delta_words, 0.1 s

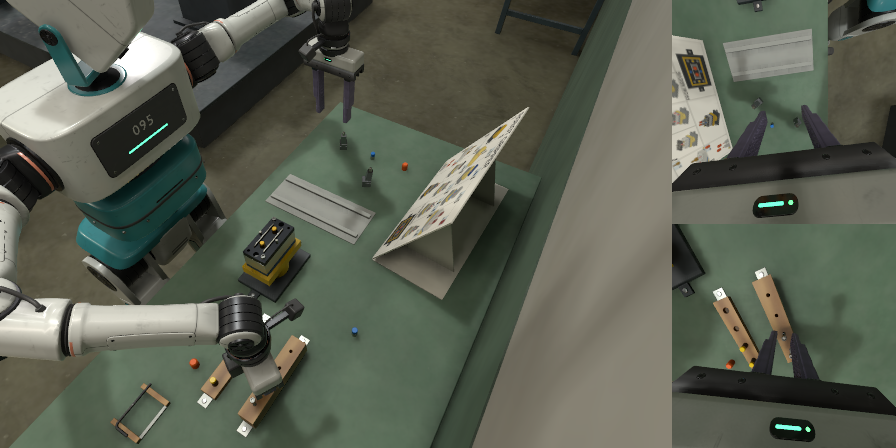R -128 805 243, 0 100 0, 49 0 -87, 25. L -2 654 843, 0 100 0, -86 0 50, 65. Base. Camera 882, 0 80 60, 100 -1 0

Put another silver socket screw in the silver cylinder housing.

R right 0 close 25 L right 0 B500500500
